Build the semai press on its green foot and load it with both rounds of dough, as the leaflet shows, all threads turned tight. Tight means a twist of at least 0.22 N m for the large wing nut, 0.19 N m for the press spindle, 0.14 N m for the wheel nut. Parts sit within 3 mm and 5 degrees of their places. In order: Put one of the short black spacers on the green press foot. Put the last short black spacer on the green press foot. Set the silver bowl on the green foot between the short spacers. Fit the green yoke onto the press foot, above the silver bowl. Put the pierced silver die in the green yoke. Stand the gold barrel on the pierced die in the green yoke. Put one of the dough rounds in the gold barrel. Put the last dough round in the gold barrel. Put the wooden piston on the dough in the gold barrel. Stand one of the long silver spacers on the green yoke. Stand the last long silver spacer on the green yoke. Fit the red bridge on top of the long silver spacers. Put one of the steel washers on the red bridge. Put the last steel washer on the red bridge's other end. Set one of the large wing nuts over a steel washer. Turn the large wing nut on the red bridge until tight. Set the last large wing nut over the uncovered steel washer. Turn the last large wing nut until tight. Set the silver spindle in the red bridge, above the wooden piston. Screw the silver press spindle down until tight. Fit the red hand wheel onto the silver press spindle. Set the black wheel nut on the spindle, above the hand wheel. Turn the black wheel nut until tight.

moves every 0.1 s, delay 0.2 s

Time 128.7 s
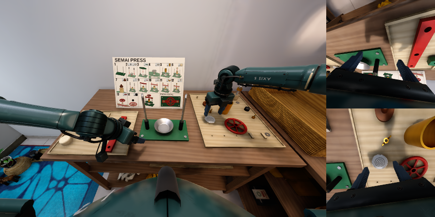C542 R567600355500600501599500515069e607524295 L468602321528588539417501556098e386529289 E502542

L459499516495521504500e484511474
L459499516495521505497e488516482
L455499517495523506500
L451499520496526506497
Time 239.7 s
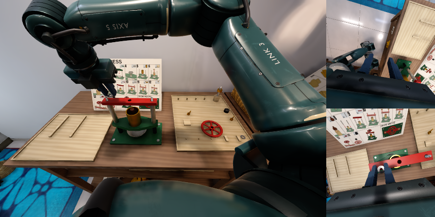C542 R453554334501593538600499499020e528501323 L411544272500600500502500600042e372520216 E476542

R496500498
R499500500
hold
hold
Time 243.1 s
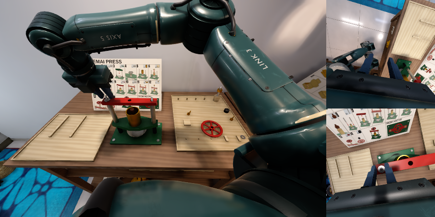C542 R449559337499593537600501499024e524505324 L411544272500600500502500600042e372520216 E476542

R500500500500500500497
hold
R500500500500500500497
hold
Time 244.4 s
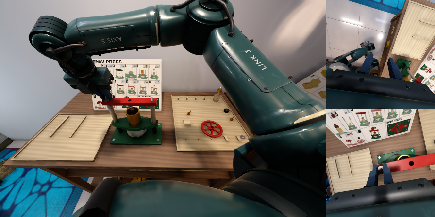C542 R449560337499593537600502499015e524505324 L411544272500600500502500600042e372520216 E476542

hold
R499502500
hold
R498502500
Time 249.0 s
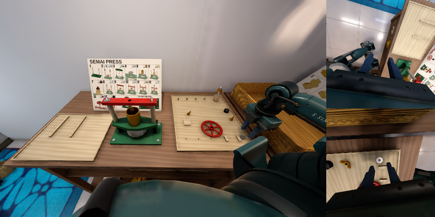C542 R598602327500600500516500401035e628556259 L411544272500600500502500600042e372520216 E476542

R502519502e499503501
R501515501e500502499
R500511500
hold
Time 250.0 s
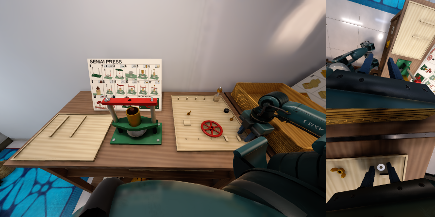C542 R599613328500600501516501401034e628556259 L411544273500600500502500600042e372520216 E476542

hold
R500500499500500500497
hold
R500500500500500500497
hold
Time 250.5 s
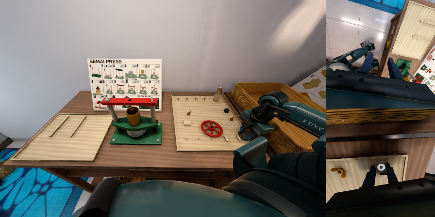C542 R599613328500600500516500401028e628556259 L411544272500600500502500600042e372520216 E476542

R500500500500500500497
hold
R500500500500500500497
hold
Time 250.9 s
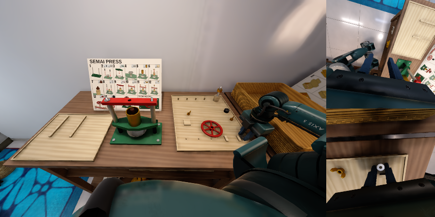C542 R599613328500600500516500401022e628556259 L411544272500600500502500600042e372520216 E476542

R500500500500500500497
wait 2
R500491500500500500497
R498481500500499500500
R488474500500496500500
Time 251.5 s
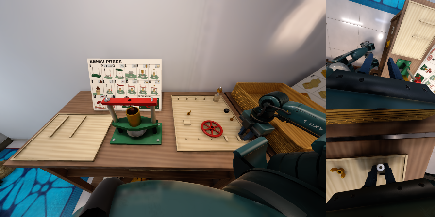C542 R599613328500600500516500401021e628556259 L411544272500600500502500600042e372520216 E476542

R477471501500492500500e500498514
R463469501499487500500e500496525
R451468501499482500500e499489537
R445467502500480500500
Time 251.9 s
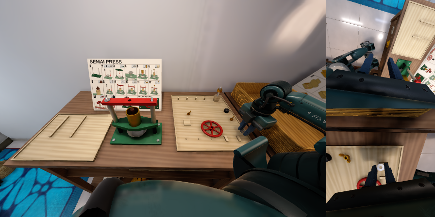C542 R592601328500600500524500403021e628555261 L411544272500600500502500600042e372520216 E476542

R445467502500480500500
R445468501500480500500
R445468501500480501500
R445468501500480501500
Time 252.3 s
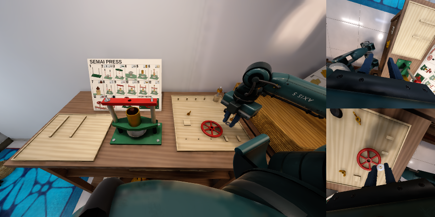C542 R569587329501600500552500414021e627547280 L411544272500600500502500600042e372520216 E476542

R444467501499480501500
R444467502499480500500e463458547
R444468502500480500500
R443470502500480501500
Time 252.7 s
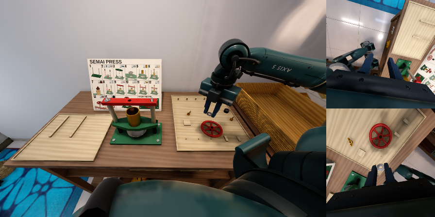C542 R544573329500600500575500434021e616532303 L411544272500600500502500600042e372520216 E476542

R441473501500480501500
R440479502500480501500
R438484502500479501500e442474523
R442489502500481500500
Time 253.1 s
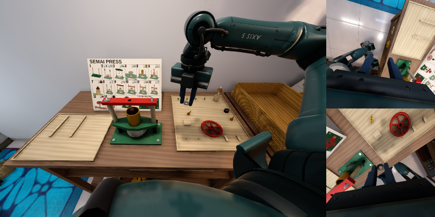C542 R519560330501600500591500459021e596515319 L411544272500600500502500600042e372520216 E476542

R448492501500484500500
R462496501500488501500
R477498502500493501500
R489499502500497501500
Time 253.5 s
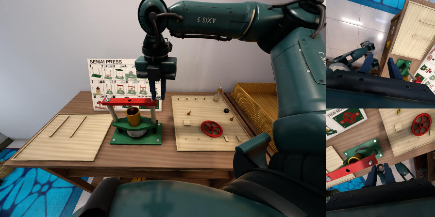C542 R496555330501600499599499485021e572507328 L411544272500600500502500600042e372520216 E476542

R495499501501498501500
hold
R500500500
hold
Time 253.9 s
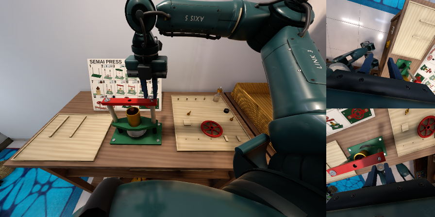C542 R491555330500600500600500490021e566506329 L411544272500600500502500600042e372520216 E476542

hold
R500500500
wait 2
R501501507
R502503514
R502504512
R501505506
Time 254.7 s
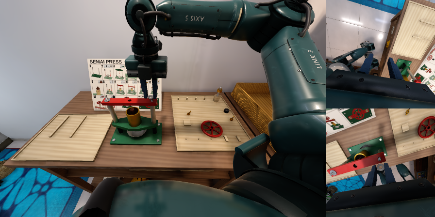C542 R491555331500600500600500490021e566506329 L411544272500600500502500600042e372520216 E476542

R500506501
R499507499
R499509499
R499510499
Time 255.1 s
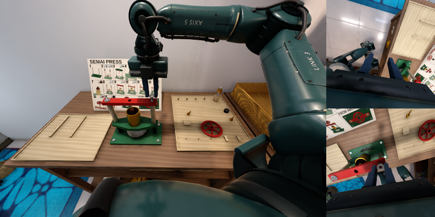C542 R491557335500600500600500490021e566508330 L411544272500600500502500600042e372520216 E476542

R500510500
R500509500
R500506500500500500497
hold
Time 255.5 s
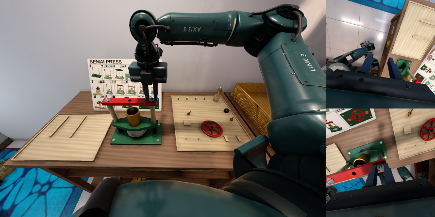C542 R491561334500600500600500490020e566510330 L411544272500600500502500600042e372520216 E476542

hold
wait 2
R500502500
R500500500499500499510
R500500500500500499507
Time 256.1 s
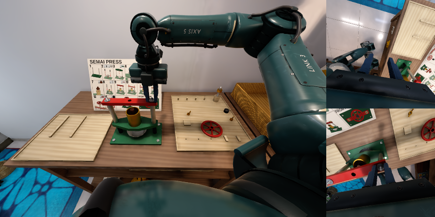C542 R491562334499600500600501490020e566510331 L411544272500600500502500600042e372520216 E476542

R499500500500500500500
hold
hold
R500497500
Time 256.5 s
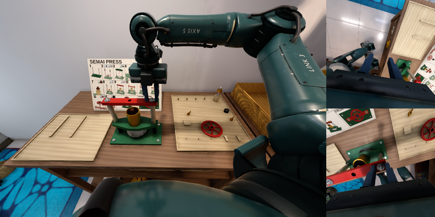C542 R491562334500600500600500490027e566510331 L411544272500600500502500600042e372520216 E476542

R500494500
R500495500
hold
hold
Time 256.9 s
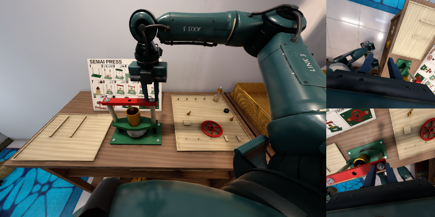C542 R491560334500600500600500490027e566509330 L411544272500600500502500600042e372520216 E476542

R500500500500500500497
hold
R500500500500500500497
R500500500500500500497
R500500500500500500497
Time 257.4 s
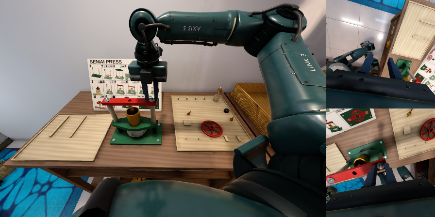C542 R491560334500600500600500490022e566509330 L411544272500600500502500600042e372520216 E476542

R500500500500500500497
R500500500500500500497
R500500500500500500497
R500501500500500500497
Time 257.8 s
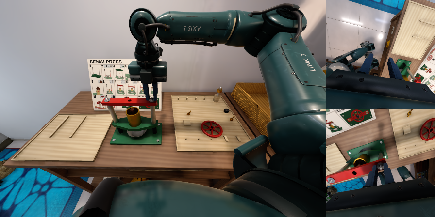C542 R491560334500600500600500490016e566509330 L411544272500600500502500600042e372520216 E476542

R500503500
R500504500
R501504500
R501503501
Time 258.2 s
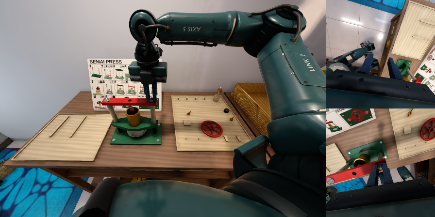C542 R491561334500600500600500490013e566509330 L411544272500600500502500600042e372520216 E476542

R501502502
R500502501
R500502499
R500502498
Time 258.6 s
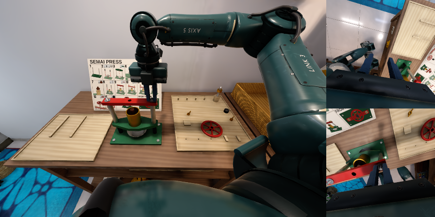C542 R491561335500600500600500490013e566510331 L411544273500600500502500600042e372520216 E476542

R500502499
R500502501
R498502501
R499502500
R502502500
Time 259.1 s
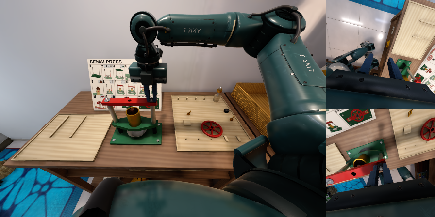C542 R491561334500600500600500490013e566510331 L411544272500600500502500600042e372520216 E476542

R503502500
R501502500
hold
hold
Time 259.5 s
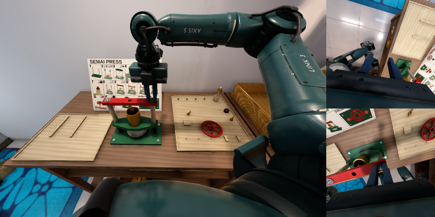C542 R491561334499600500600501490014e566510331 L411544272500600500502500600042e372520216 E476542

R500502500
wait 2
R500491500
R501481501500499499500
R507479505500492500500e505491495
R515485510500482500504
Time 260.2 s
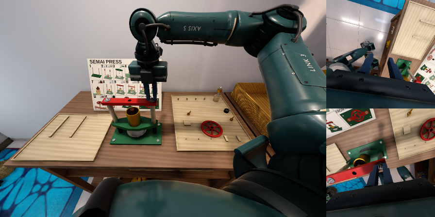C542 R491560334500600500600500490013e566509330 L411544272500600500502500600042e372520216 E476542

R527501519500469500500
R536517525499458500500
R541527528499451500500
R543531529499447500505
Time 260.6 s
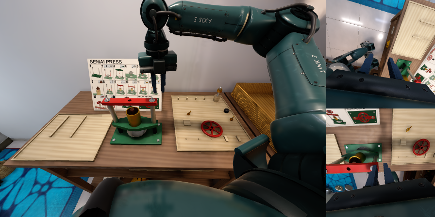C542 R500556340500600500597500524017e572509329 L411544272500600500502500600042e372520216 E476542

R541535528500445500500e532526493
R538539527500446500503e527523492
R536543525500446500500e523523492
R535545523500446500500e520522492
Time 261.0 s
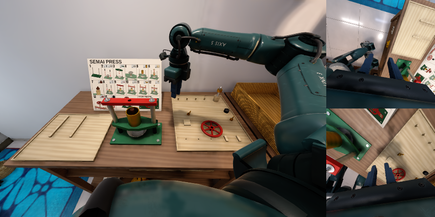C542 R517570352499600500552501585025e586522327 L411544272500600500502500600042e372520216 E476542

R533545522500447500500e517519492
R530543521500449500504e513515493
R526537518500456500500
R522530515500464500500
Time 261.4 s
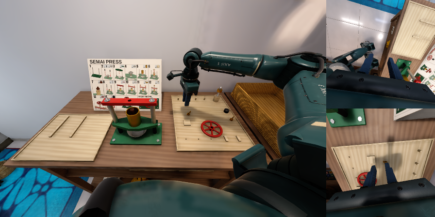C542 R532589363500600500477500597029e596531324 L411544272500600500502500600042e372520216 E476542

R515522510500474500500
R510514507500483500500
R505506503500492500500
R501502501
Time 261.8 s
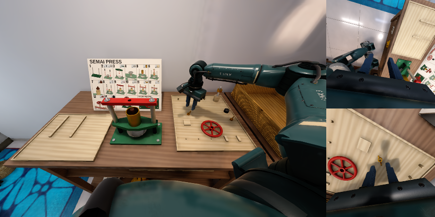C542 R541601368500600500434500575029e599536322 L411544272500600500502500600042e372520216 E476542

hold
hold
hold
R497506497500499500500
R494513494
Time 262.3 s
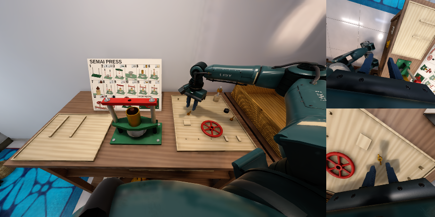C542 R541602369500600500431500573029e599536322 L411544272500600500502500600042e372520216 E476542

R495518494501499499500
R497518497
R498516499
R499513500
